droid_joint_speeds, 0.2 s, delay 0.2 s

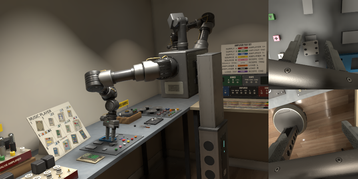R joints 9 135 5 129 -69 43 136, 305 -465 436, 0 0 -100, 0 -100 0, 110. L joints 87 39 -118 114 -73 -21 60, 439 326 50, 6 19 -98, 96 -27 1, 47. Torso joints 792. Base. Camera -643 1602 623, 55 -82 -16, -83 -55 -9

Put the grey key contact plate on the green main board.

[0.00, 0.01, -0.01, -0.04, -0.01, 0.02, -0.04, 0.00, -0.02, -0.16, -0.01, -0.13, -0.06, 0.14, 0.43, 0.58, -0.009, 0.000, 0.000, 0.00]
